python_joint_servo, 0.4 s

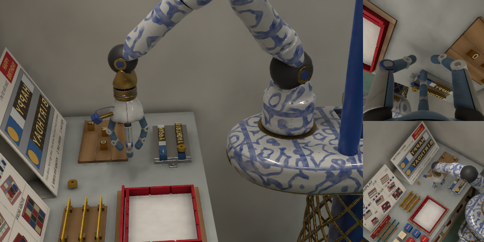R joints -27 31 -27 109 19 45 77, 495 42 79, -1 0 -100, 5 -100 0, 36, tips 0 -26 147, 22 13 146, -23 13 146. Torso joints 527. Base. Camera 454 1406 851, -6 -89 -46, -100 8 -2
arm.servo_j([-0.470, 0.546, -0.468, 1.900, 0.335, 0.780, 1.341])
arm.gripper.move(0.036)
arm.move_thumb(0.000, -0.026, 0.147)
arm.move_index(0.022, 0.013, 0.146)
arm.move_middle(-0.023, 0.013, 0.146)
torso.move(0.527)
base.move(0.000, 0.000, 0.000)

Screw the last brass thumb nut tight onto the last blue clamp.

arm.servo_j([-0.407, 0.599, -0.385, 1.778, 0.289, 0.824, 1.107])
arm.move_index(0.022, 0.012, 0.146)
arm.move_middle(-0.022, 0.013, 0.146)
